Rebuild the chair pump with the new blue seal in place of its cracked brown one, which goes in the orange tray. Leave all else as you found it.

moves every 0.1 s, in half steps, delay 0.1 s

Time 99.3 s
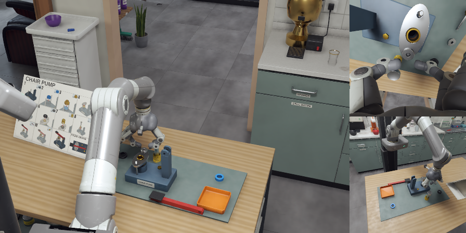C533 R469788634500600500401501514027t500474658i530625657m500524660r470623659e451680545

R491500473
R484502459
R498502450m500497499
R514500458m500496499
R515500474m500495498
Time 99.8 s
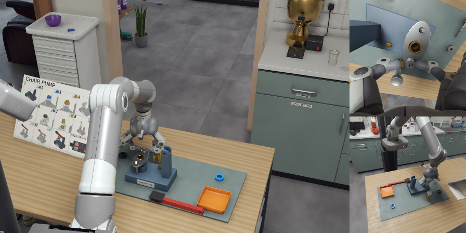C533 R469788625500600500401500514031t500473658i530625657m500528661r470623659e450673539

R477500493m500494498
R440500511
R457500522m500500501e475512514
R500500528
R514500542m500502501
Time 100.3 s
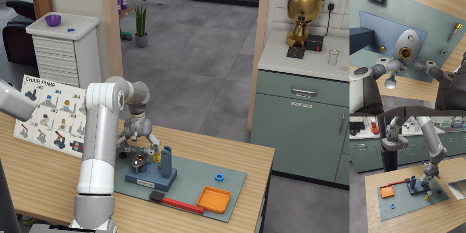C533 R463788625501600499401501515028t500472658i530625657m500523660r470623659e447674540

R504502551m500501500
R487502538
R486500525t500503499
R521500506
R558502490t500504499
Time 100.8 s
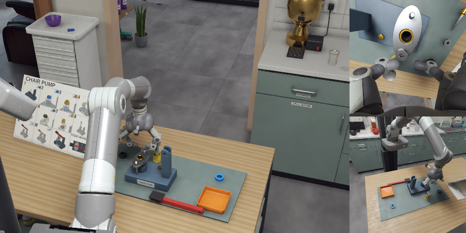C533 R463787635500600500401500515030t500471659i530625657m500524660r470623659e447680545

R543500478t500501500
R503498471
R484500459t500499500
R496500449
R514498460m500496498
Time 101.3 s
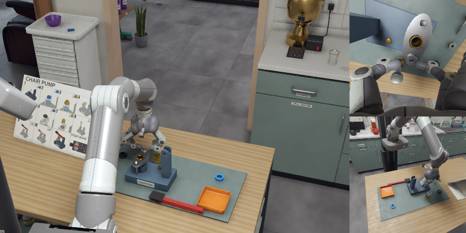C533 R468788629500600500401500515030t500474658i530625657m500528661r470623659e450676542

R515502474m500495498
R474500494m500495498
R440500511
R457500522m500500501
R500500528m500501501
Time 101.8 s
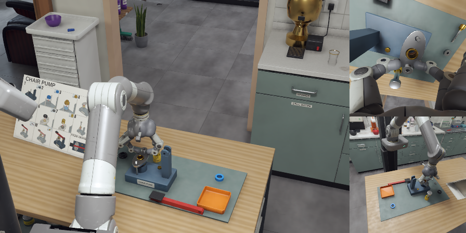C533 R464787625500600500401500515026t500473658i530625657m500523659r470623659e448672539

R514500540
R503502546t500503499m500501500
R488502536
R486500525
R524500505t500504499
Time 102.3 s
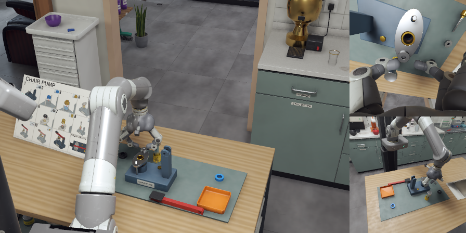C533 R464787634500600500401500515030t500471659i530625657m500524660r470623659e448679545

R563500488t500503499
R544500476t500501500e511486489
R500500474t500499500
R471508476
R478510480m500497499
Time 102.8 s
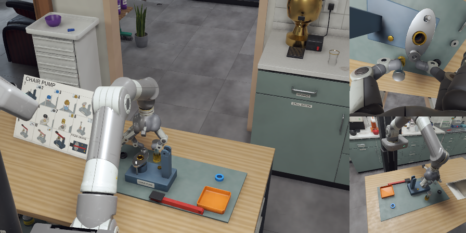C533 R468788631500600500401500515029t500474658i530625657m500527661r470623659e449677543

R488508491
hold
hold
hold
Rt500504500m500496500r500502498
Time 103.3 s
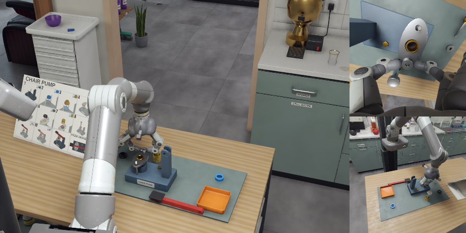C533 R466789629500600500401500514028t500473658i530625657m500524660r470623659e448676542

Rm500495500
Rt500504500
Rt500501499i500499501m500497499r500502498
Rt500505497i500494505m500490495r500499501
Rt500509495i500493506m500483491r500495504
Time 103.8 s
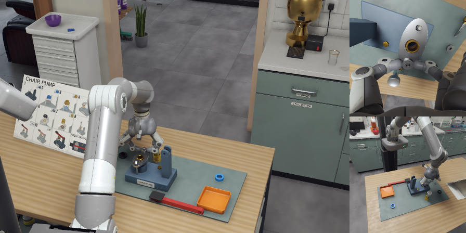C533 R466789629500600500401500514023t500476658i530625657m500522660r470622659e449676543

Rt500510494i500492506m500483490r500492506
Rt500512495i500492506m500482491r500491507
R500500500500498500500i500492506r500492506
R500498500500484500500i500492505r500492505
R500498500500468500500i500492505r500494504
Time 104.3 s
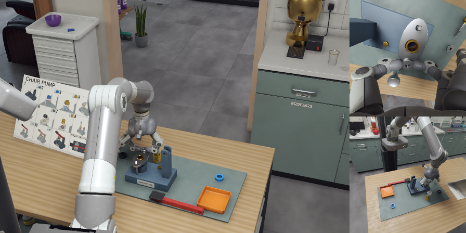C533 R466789629500600500401500512019t500477657i530612667m500520659r470611668e449676542

R498498499500462500500i500492505r500494503
R498500499500462500500i500492505r500494504
R501500498500464500500i500492505
R501498498500464500500i500492504r500495502
R501498498500462500500r500499500
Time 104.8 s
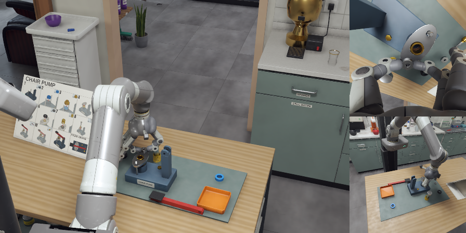C533 R466789629500600500402500480019t500477657i530601673m500520659r470603673e452676542

R501498498500466500500r500499500
R498498499500480500500i500498501r500497501
hold
R500500500r500496502
R500500500500500500500
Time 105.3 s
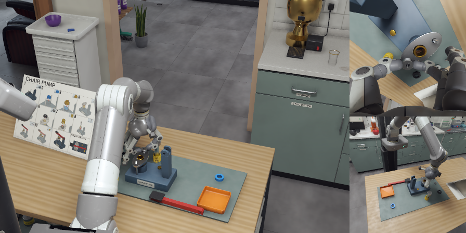C533 R466789629500600500410500457019t500477657i530595676m500520659r470598675e454675541

hold
hold
R501496498
R500490500
R498476499
